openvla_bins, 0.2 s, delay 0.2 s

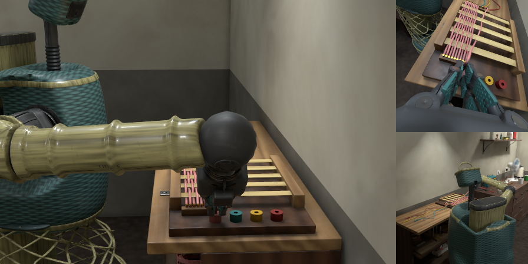R 35 128 929, -4 50 87, 100 -2 6, 8. Base. Camera 432, 0 -97 -26

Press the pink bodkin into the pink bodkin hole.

128 130 128 128 128 128 0 128 128 128
